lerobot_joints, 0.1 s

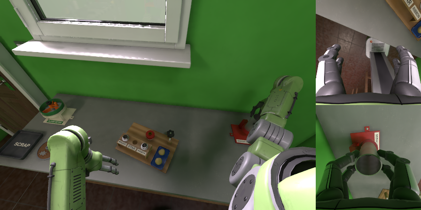R joints 52 43 28 31 134 128 -74, 442 -670 179, 0 0 -100, -91 42 0, 39, tips 19 -27 146, 18 28 146, -18 29 146, -18 -28 146. L joints -3 -62 96 84 108 161 -159, 343 181 202, 0 0 -100, 0 -100 0, 126, tips 18 74 147, 18 -74 147, -18 -74 147, -18 74 147. Torso joints 797. Base. Camera 111 -21 804, 67 -15 -73, -22 -98 0
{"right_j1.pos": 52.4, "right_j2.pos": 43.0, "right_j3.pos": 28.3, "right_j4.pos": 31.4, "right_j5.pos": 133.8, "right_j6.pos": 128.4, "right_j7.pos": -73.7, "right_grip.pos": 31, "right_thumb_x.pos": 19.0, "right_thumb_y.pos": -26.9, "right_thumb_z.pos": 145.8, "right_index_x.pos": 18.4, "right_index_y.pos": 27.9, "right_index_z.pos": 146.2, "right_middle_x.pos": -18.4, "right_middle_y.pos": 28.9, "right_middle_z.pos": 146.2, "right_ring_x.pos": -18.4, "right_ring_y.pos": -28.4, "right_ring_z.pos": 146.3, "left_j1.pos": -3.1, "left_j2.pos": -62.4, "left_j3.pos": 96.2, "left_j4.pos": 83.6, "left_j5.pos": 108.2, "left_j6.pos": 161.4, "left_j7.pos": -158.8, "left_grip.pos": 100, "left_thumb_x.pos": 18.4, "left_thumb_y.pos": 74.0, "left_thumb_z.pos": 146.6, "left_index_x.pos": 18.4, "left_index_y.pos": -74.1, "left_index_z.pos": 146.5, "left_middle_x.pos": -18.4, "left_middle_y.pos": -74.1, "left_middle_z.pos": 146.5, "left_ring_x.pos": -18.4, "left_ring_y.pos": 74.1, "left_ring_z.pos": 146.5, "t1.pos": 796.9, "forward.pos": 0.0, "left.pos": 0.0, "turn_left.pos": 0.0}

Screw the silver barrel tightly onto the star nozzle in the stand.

{"right_j1.pos": 52.3, "right_j2.pos": 44.5, "right_j3.pos": 24.1, "right_j4.pos": 35.1, "right_j5.pos": 132.4, "right_j6.pos": 130.4, "right_j7.pos": -47.0, "right_grip.pos": 19, "right_thumb_x.pos": 18.4, "right_thumb_y.pos": -4.7, "right_thumb_z.pos": 137.9, "right_index_x.pos": 18.4, "right_index_y.pos": -5.0, "right_index_z.pos": 133.2, "right_middle_x.pos": -18.4, "right_middle_y.pos": -4.5, "right_middle_z.pos": 133.2, "right_ring_x.pos": -18.4, "right_ring_y.pos": 4.4, "right_ring_z.pos": 133.3, "left_j1.pos": -3.0, "left_j2.pos": -62.3, "left_j3.pos": 96.2, "left_j4.pos": 83.5, "left_j5.pos": 108.2, "left_j6.pos": 161.4, "left_j7.pos": -158.8, "left_grip.pos": 100, "left_thumb_x.pos": 18.4, "left_thumb_y.pos": 74.0, "left_thumb_z.pos": 146.6, "left_index_x.pos": 18.4, "left_index_y.pos": -74.1, "left_index_z.pos": 146.5, "left_middle_x.pos": -18.4, "left_middle_y.pos": -74.1, "left_middle_z.pos": 146.5, "left_ring_x.pos": -18.4, "left_ring_y.pos": 74.1, "left_ring_z.pos": 146.5, "t1.pos": 797.0, "forward.pos": 0.1, "left.pos": -0.1, "turn_left.pos": 0.0}
